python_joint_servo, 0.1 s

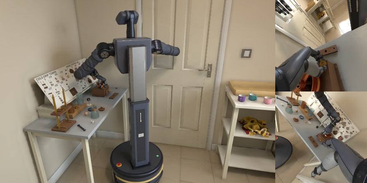R joints 61 60 -71 133 82 -58 -11, 360 -110 1047, 0 0 -100, 18 98 0, 96, tips 15 -12 123, 21 106 124, 4 106 125, -13 107 122, -28 104 102. L joints 29 43 -41 86 88 -81 -84, 444 222 863, -1 0 -100, 27 96 -1, 15, tips 18 -32 124, 25 -63 125, 6 -60 124, -10 -43 56, -22 -42 51. Torso joints 805. Base. Camera -1477 403 1541, 89 -26 -36, -29 -96 -3
right.servo_j([1.059, 1.042, -1.240, 2.320, 1.425, -1.018, -0.198])
right.gripper.move(0.096)
right.move_thumb(0.015, -0.012, 0.123)
right.move_index(0.021, 0.106, 0.124)
right.move_middle(0.004, 0.106, 0.125)
right.move_ring(-0.013, 0.107, 0.122)
right.move_little(-0.028, 0.104, 0.102)
left.servo_j([0.505, 0.746, -0.719, 1.498, 1.527, -1.413, -1.474])
left.gripper.move(0.015)
left.move_thumb(0.018, -0.032, 0.124)
left.move_index(0.025, -0.063, 0.125)
left.move_middle(0.006, -0.060, 0.124)
left.move_ring(-0.010, -0.043, 0.056)
left.move_little(-0.022, -0.042, 0.051)
torso.move(0.805)
base.move(0.000, 0.000, 0.000)

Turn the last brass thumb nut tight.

right.servo_j([1.060, 1.041, -1.240, 2.320, 1.424, -1.019, -0.196])
left.servo_j([0.505, 0.746, -0.720, 1.497, 1.527, -1.414, -1.477])
left.gripper.move(0.018)
left.move_thumb(0.018, -0.029, 0.124)
left.move_index(0.026, -0.065, 0.125)
left.move_middle(0.006, -0.062, 0.124)
left.move_ring(-0.010, -0.042, 0.056)
